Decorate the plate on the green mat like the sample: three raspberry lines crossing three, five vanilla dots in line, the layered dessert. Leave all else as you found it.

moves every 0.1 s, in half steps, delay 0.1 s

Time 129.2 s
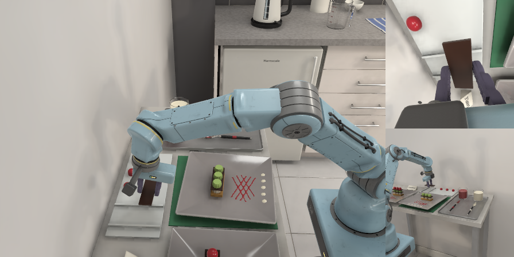C535 R469664416481598502598519490034e556586398

R598490537502504499500
R598490537502506499500
R598490537
R598496537499504498500
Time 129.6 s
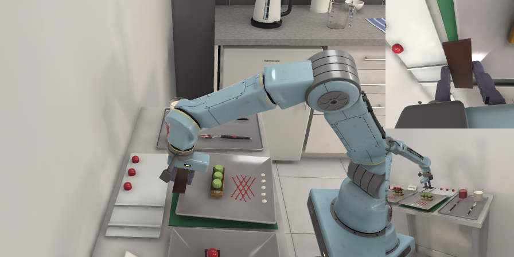C535 R488662423481598502597519487034e568577401

R593502535
R574508528500502500500
R551510521
R527508512
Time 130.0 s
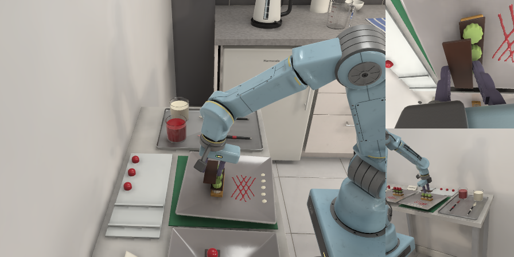C535 R508662430481598502597519485034e581568407

R509502505
hold
hold
R500508500
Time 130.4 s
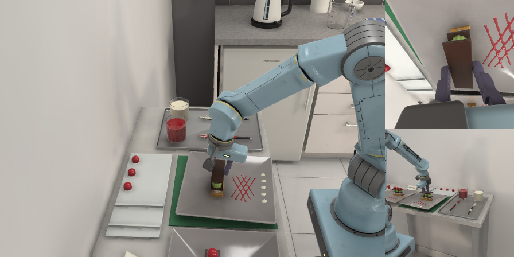C535 R512663432481598502597519485034e583567408

R498518501
R498516501
R500510500
hold
